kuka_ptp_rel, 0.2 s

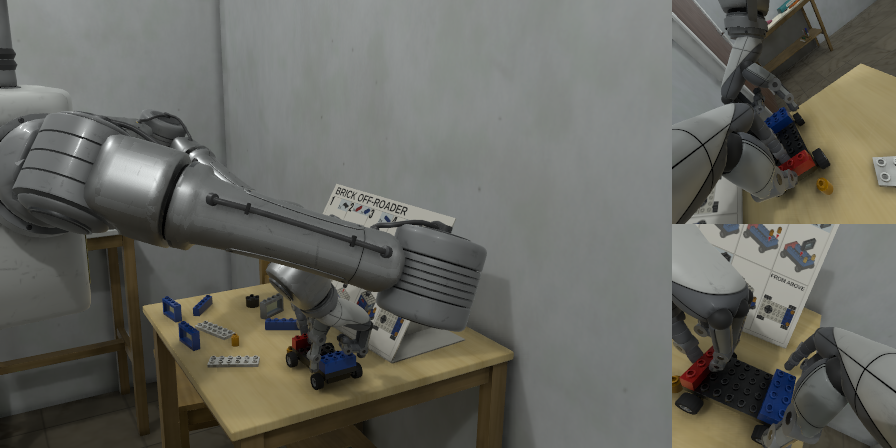R joints 59 48 -74 117 -150 72 -79, 539 -78 51, 3 24 -97, 99 -13 0, 55, tips 11 2 134, 17 100 136, 7 47 79, -11 43 70. L joints 72 47 -91 109 95 -31 -29, 548 28 53, 0 -6 -100, 8 99 -6, 2, tips 17 -38 134, 17 -63 136, 7 -49 67, -11 -47 60. Torso joints 712. Base. Camera -83 -928 566, 57 78 -25, 81 -59 0

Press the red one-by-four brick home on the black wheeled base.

R: GRIP(55.3)
L: GRIP(0.5)
L: SET_thumb({thumb_x -1.0, thumb_y 6.8, thumb_z 5.0})
L: SET_index({index_x -0.9, index_y -7.1, index_z 5.0})
